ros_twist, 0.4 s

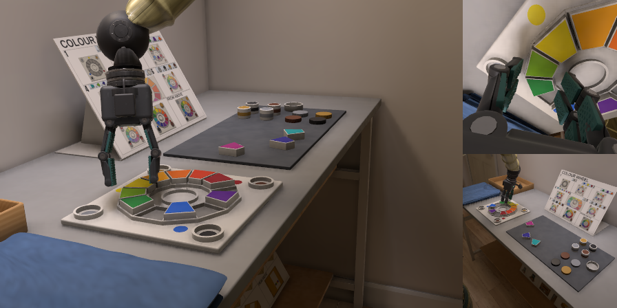R 717 57 62, -19 24 -95, -78 -62 0, 58. Camera 143 639 343, 52 -80 -30, -85 -53 -3

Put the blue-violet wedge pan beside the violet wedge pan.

twist: {linear: {x: -0.034, y: -0.180, z: 0.043}, angular: {x: 0.00, y: 0.00, z: -0.39}}
gripper: {position: 0.058}
